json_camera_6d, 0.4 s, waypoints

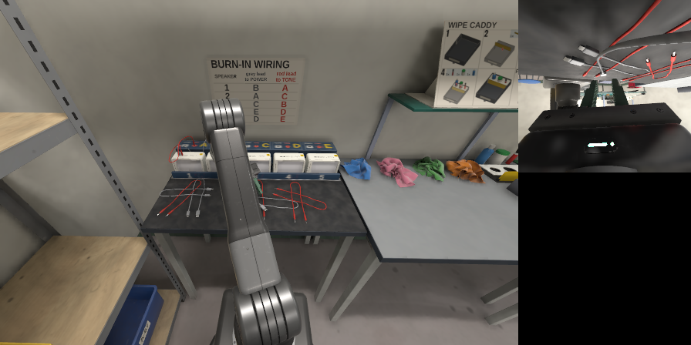R -11 88 817, 47 88 -13, 81 -36 47, 26. Base. Head 3 38. Camera 623, 0 -79 -62
{"arm": {"position": [-0.011, 0.088, 0.817], "rotation": [-0.362, 0.319, 0.876, 0.808, -0.362, 0.465], "gripper": 0.026}, "base": [0.000, 0.000, 0.000], "head": [0.052, 0.662]}

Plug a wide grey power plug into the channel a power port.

{"arm": {"position": [0.010, 0.130, 0.807], "rotation": [-0.381, 0.307, 0.872, 0.789, -0.384, 0.480], "gripper": 0.026}, "base": [0.000, 0.000, 0.000], "head": [0.052, 0.662]}
